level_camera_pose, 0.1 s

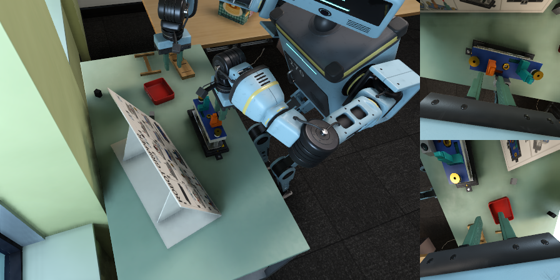R -69 681 800, 0 100 0, -90 0 -43, 35. L 99 727 634, -1 100 0, -35 0 94, 29. Base. Camera 874, 7 81 58, 100 -9 0
R483670450500600500410500457035 L525682408499600500465500594029 B500500500

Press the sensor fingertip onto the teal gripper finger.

R476680443500600500405500469035 L525675407499600500465500594029
